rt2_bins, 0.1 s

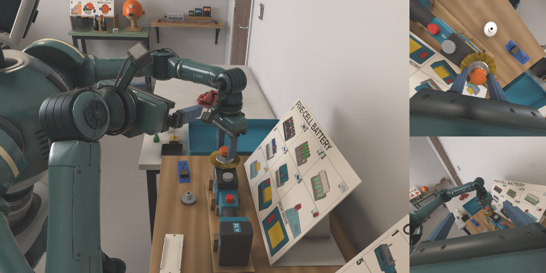R 358 -85 1277, 48 84 -26, 85 -52 -12, 110. L 507 156 1013, 0 0 -100, -48 88 0, 44. Base. Camera 390 -604 1511, 6 86 -51, 100 -5 4

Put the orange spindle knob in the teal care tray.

0 128 128 128 128 128 128 0 128 128 128 128 128 119 245 128 128 128
